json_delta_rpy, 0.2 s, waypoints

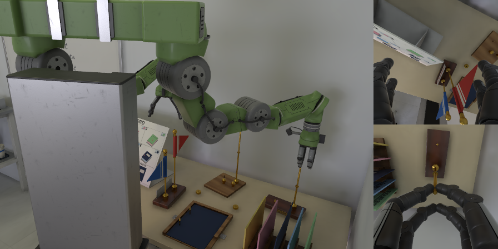R 438 -632 240, 0 -1 -100, 94 -34 0, 1, tips 18 -9 146, 18 8 147, -18 6 146, -18 -4 146. L 636 -19 332, 0 0 -100, 0 -100 0, 126, tips 18 74 147, 18 -74 147, -18 -74 147, -18 74 147. Base. Camera -691 -344 815, 92 15 -36, 17 -98 2

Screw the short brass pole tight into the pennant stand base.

{"right": {"position": {"x": -5.5, "y": 2.3, "z": -0.3}, "rotation": {"roll": 0.2, "pitch": -0.2, "yaw": -17.5}, "grip": 0.00, "thumb": {"thumb_x": 0.1, "thumb_y": 14.3, "thumb_z": -6.5}, "index": {"index_x": 0.0, "index_y": -23.0, "index_z": -13.0}, "middle": {"middle_x": 0.0, "middle_y": -18.4, "middle_z": -9.5}, "ring": {"ring_x": 0.0, "ring_y": 18.9, "ring_z": -11.0}}, "left": {"position": {"x": -0.3, "y": -0.2, "z": 0.3}, "rotation": {"roll": -0.1, "pitch": -0.1, "yaw": 0.0}}, "base": {"forward": 0.0, "left": 0.1, "turn_left": 0.0}}
